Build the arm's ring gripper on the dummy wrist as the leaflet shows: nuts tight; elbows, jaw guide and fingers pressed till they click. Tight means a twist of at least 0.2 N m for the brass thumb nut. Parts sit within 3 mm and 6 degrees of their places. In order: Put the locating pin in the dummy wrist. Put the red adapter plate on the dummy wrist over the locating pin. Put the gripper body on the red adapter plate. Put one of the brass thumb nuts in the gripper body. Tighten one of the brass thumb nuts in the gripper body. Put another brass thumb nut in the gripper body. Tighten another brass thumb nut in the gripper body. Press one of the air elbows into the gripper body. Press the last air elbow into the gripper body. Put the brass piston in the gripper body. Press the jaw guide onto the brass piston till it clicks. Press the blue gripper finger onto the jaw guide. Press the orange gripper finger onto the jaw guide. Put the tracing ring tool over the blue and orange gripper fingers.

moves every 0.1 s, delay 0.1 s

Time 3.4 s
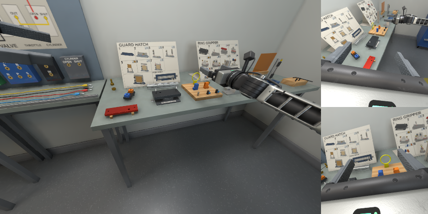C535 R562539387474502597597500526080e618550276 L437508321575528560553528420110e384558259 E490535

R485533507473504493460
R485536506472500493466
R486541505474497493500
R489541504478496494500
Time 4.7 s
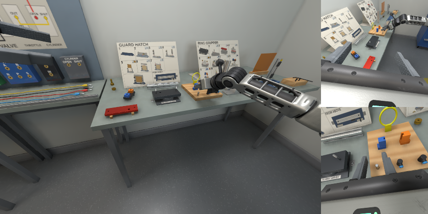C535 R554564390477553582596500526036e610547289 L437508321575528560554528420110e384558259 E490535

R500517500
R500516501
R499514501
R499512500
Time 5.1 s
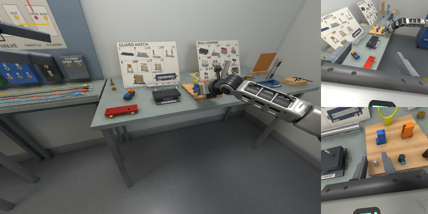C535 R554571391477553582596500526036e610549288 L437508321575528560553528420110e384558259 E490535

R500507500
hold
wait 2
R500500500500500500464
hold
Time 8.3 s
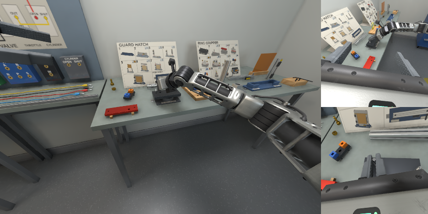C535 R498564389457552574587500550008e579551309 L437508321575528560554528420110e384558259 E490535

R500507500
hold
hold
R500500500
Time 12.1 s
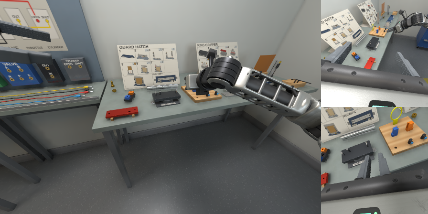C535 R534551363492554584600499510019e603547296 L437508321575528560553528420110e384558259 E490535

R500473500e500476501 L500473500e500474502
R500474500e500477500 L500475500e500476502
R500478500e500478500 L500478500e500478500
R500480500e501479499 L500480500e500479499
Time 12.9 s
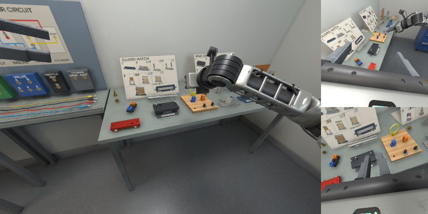C535 R534550363492554584600500510019e603547296 L437507321575528560553528420110e384558260 E490535

R500478500e501478500 L500477500e500478500
R500478500e501478500 L500478500e500479500
R500478500e500479500 L500479500e500479500
R500480500e501480499 L500480500e500480499
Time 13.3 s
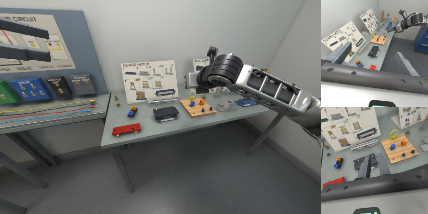C535 R534550363492554584600500510019e603547296 L437506321575528560553528420110e384557260 E490535

R500482500e501480499 L500482500e500481498
R500486500e502481498 L500486500e500484497
R500491500e501488499 L500491500e500490498
hold
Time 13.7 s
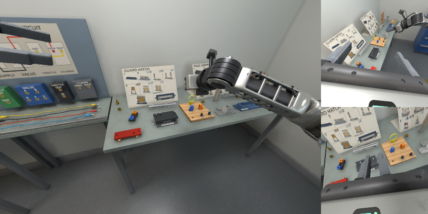C535 R534552363492554584600500510019e603546295 L437508321575528560553528420110e384558259 E490535

hold
hold
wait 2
B500500499
B500500494
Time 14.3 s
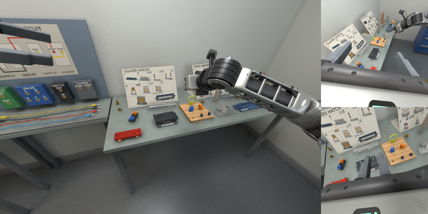C535 R534552363492554584600499510019e603546295 L437508321575528560553528420110e384558259 E490535

B500500485
B500500475
R501500500 B500500465
L501500500 B500500456
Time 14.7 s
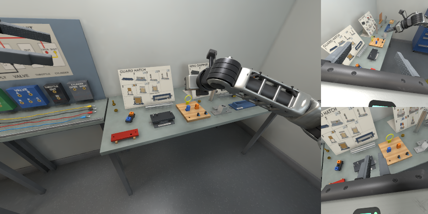C535 R534552363492554584600499510019e603546295 L437508321575528560553528420110e384558259 E490535

R501500500 B500500449
R501500500 L501500501 B500500442
B500500435
B500500430
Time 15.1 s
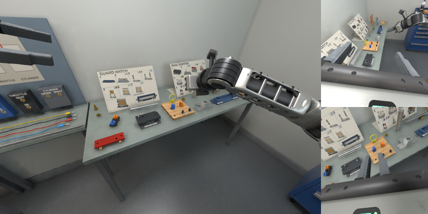C535 R535552363492554584600499510019e606546292 L437508321575528560553528420110e386558262 E490535

R501500500 B500500426
B500500423
B500500421
B500500420
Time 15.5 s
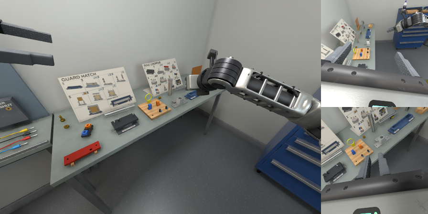C535 R535552363492554584600500510019e604546295 L437508321575528560553528420110e385558259 E490535

B500500420
B500500422
B500500425
B500500429
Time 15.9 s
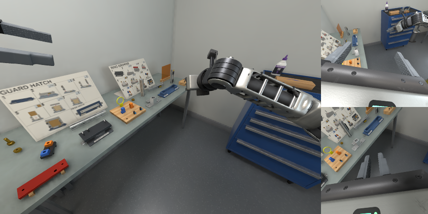C535 R535552363492554584600500510019e606546292 L437508321575528560553528420110e386558262 E490535

B500500434
B500500440
B500500447
R499500500 B500500454
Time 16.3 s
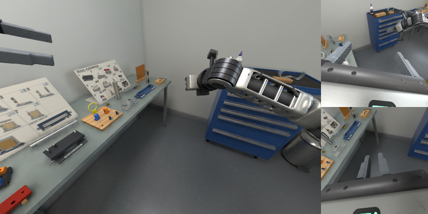C535 R535552363492554584600500510019e605546293 L437508321575528560553528420110e385558261 E490535

B500500463
B500500472
R499499500 L499500499 B500500482
B500500491
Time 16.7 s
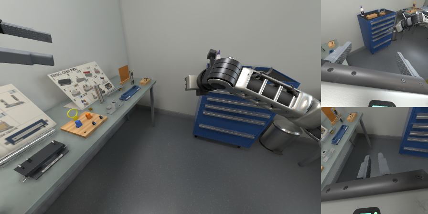C535 R535552363492554584600500510019e604546295 L437508321575528560553528420110e384558259 E490535

R498500500 L499500499 B503500501
B509500512
B516500524
B524501535
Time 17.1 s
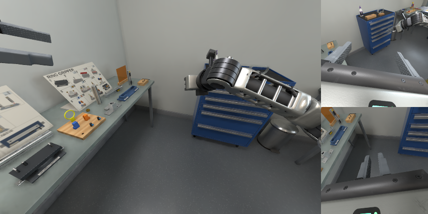C535 R534551363492554584600500510019e603546296 L437508321575528560553528420110e384558259 E490535

R499500501 L498500501 B531501544
B538502553
B543502561
R499500501 L499501500 B547503567
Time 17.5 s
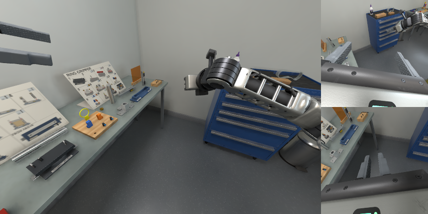C535 R534551363492554584600500510019e603546296 L436508321575528560554528420110e384558259 E490535

B551503572
R499500500 B553504576
B555504578
B555504578
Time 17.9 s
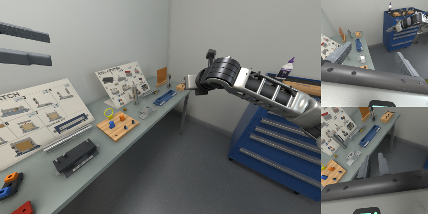C535 R534552363492554584600500510019e600546302 L436508321575528560554528420110e382558258 E490535

B553504576
B551504573
B548503569
B544503563
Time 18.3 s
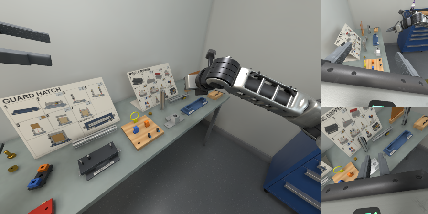C535 R534552363492554584600500510019e603546296 L436508321575528560554528420110e384558258 E490535

B539502555
B533501546
L501499499 B525501537
B518501527
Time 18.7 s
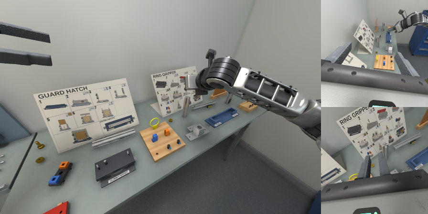C536 R534552363492554584600499510019e602546298 L436508321575528560553528420110e384558258 E490535

R501499498 L501499499 B511500516
R502500499
hold
hold
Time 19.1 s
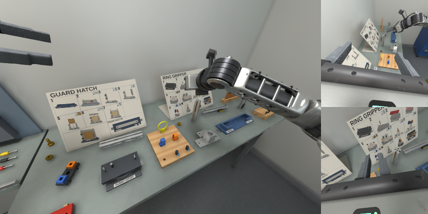C536 R534552363492554584600499510019e603546295 L437508321575528560553528420110e384558258 E490535

L500500500
R500500500
hold
hold
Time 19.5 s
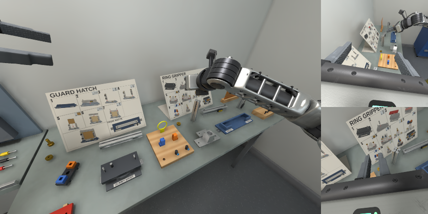C535 R534552363492554584600499510019e603546295 L437508321575528560554528420110e384558259 E490535

hold
E504501
E523506
E554515
E588525
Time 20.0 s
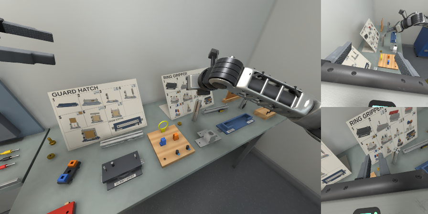C536 R538551362494554584600500507019e605546293 L439508323576528558551528419110e385557262 E492536

E614533
E626536
E622535
E601529
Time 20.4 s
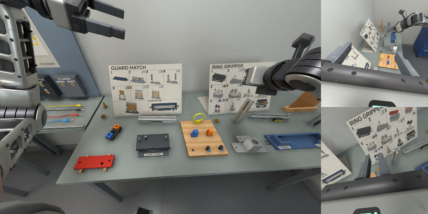C543 R590549335530554579594500465019e622543244 L484505341594528521513528405110e410555308 E517543

E567519
hold
hold
hold
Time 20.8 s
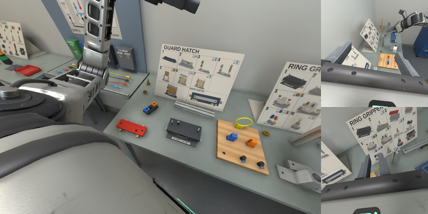C549 R621547298556554563575500434019e619541201 L524503340595528487479528406110e443553336 E537548

hold
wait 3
L501501500
L502503499502501501500
L505506496504502502500
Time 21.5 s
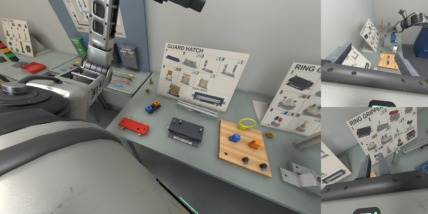C549 R622547296557554562574500433019e619541200 L526504340595528485477528407110e444553337 E538549

L508509494506503503500
L510513492508505505500e501498501
L512518490510506506500e503494502
L514522489512507507500e503495502
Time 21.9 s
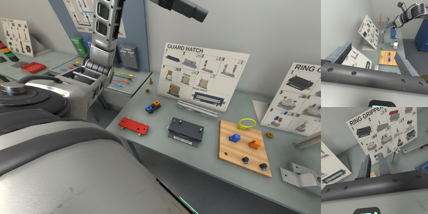C549 R622547296557554562574500433019e619541200 L529508338592534483471535411110e445552337 E538549

L515526487514509509500e505496502
L515529485516511510500e506493503
L515534482517514510500e505493503
L513538482518515511500e506495502
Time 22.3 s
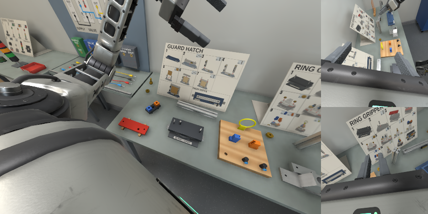C549 R622547296557554562574500433019e619541200 L535519332585550480454548425110e447550338 E538549

L510540481519517512500e507494502
L508543480520520512500e506492503
L505547481520522513500e507492503
L500549482520523514500e508493502
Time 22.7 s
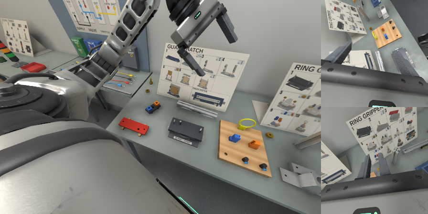C549 R622547296557554562574499433019e619541200 L540536323568569477429555456110e450547339 E538549

L495550482520525514500e507491502
L490551483519528515500e507492502
L485551486518529516500e508492502
L480550488516530516500e506489502
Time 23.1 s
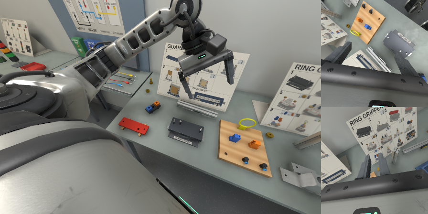C549 R622547296557554562574499433019e619541200 L539559316542588480410544503110e453544340 E538549

L475548490514531517500e506489502
L470545493513532518500e506490502
L466543496511533518500e507489501
L462539499508532519500e505489501
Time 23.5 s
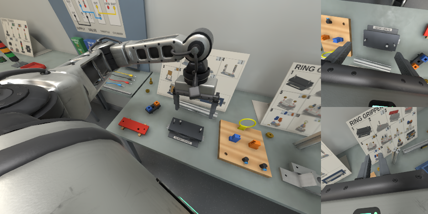C549 R622547296557554562574499433019e619541200 L528580311510599489416514553110e456540341 E538549

L459535501506531520500e505490501
L458530503504530520500e504492501
L457525505502529520500e503491501
L456521507501527520500e502491501
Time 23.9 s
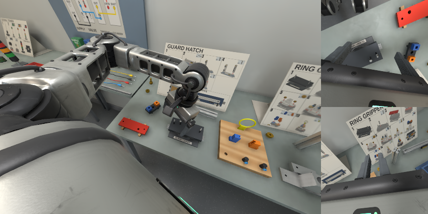C549 R622547296557554562574500433019e619541200 L508597312475597503456485588110e458535341 E538549

L456517508500525520500e502490501
L458513509498523519500e502492500
L460509509497521519500e503493500
L462506509496518518500e502493500
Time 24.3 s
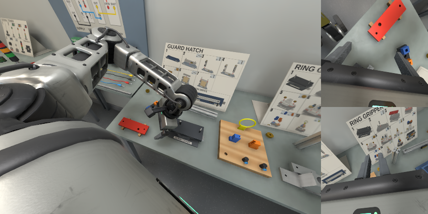C549 R622547296557554562574500433019e619541200 L489604316451586516497480598110e458531342 E538549

L465503508496516517500e502491500
L468501508496514516500e502494500
L472499507495512514500e500494500
L476498506496510512500e500495500
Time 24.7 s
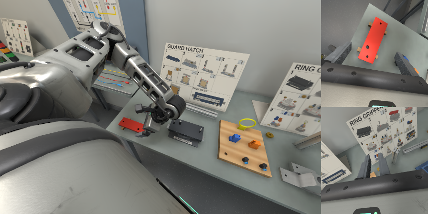C549 R622547296557554562574500433019e619541200 L474606319436573525524489596110e459528342 E538549

L480498505497508510500e500497500
L484498504497506508500e500496500
L488498503498504506500e500497500
L493499502499503504500e502498500
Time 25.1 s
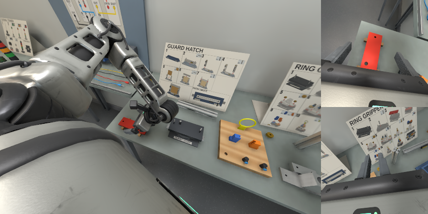C549 R622547296557554562574499433019e619541200 L466605321430565528535497594110e458527341 E538549

L497499501499501502500
hold
hold
hold
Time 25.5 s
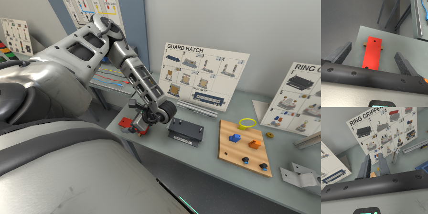C549 R622547296557554562574500433019e619541200 L464604322428563529537500593110e459526341 E538549

L500508500500500500464
L500516500
L500518501
L500517501
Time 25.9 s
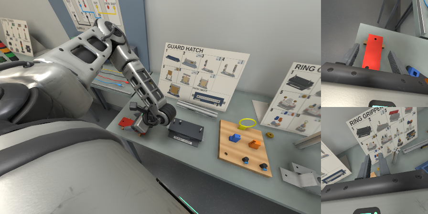C549 R622547296557554562574500433019e619541200 L464609322428563529537500593074e460528341 E538549

L500514500
L500512500
L500507500
hold
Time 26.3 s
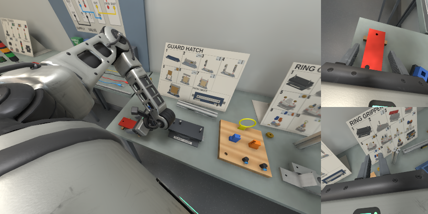C549 R622547296557554562574500433019e619541200 L464615322428563529537500593074e462532341 E538549

hold
L500500500500500500460
L500500500500500500460
L500500500500500500460
L500500500500500500490
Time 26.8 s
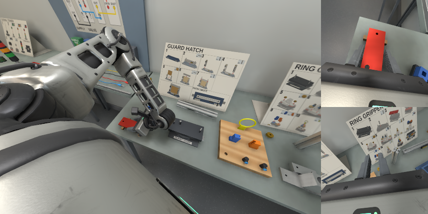C549 R622547296557554562574500433019e619541200 L464615322428563529537500593047e462533341 E538549

L500500500500500500490
L500500500500500500490
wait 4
L504488494500497500500
L509479485500492499500
L519484470500482498500
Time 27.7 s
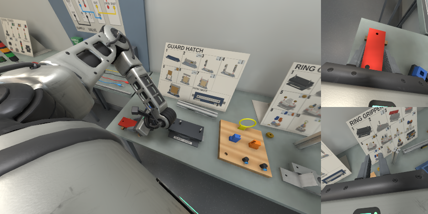C549 R622547296557554562574499433019e619541200 L466610319427564525532500595047e462531341 E538549

L528494456499473497500
L533500451499469496500
L534501452500469496500
L534501455500468496500e513509497
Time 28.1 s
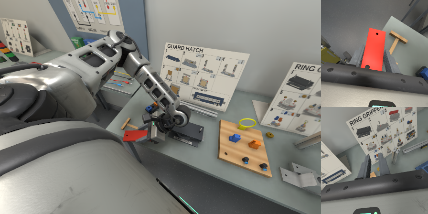C549 R622547296557554562574499433019e619541200 L478609302426567497495499600047e467534341 E538549

L534500457500468496500
L533499460501468497500
L533498462501468498500
L533497466501468498500
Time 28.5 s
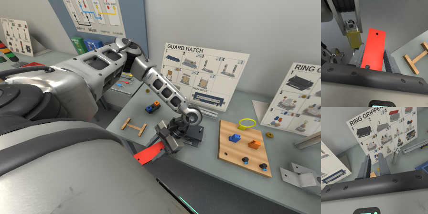C549 R622547296557554562574500433019e619541200 L494609282441571462445499584047e472540339 E538549

L532495471501468498500e495501501
L530493476501467498500
L529490482501467499500
L528487488500468500500
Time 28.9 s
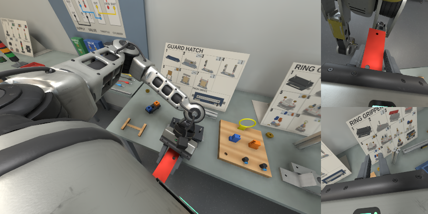C549 R622547296557554562574500433019e619541200 L505606272463573442415500553047e470540340 E538549

L526485494499468500500
L524482502499468500500
L522480508498468500500e472487502
L520478515498469499500
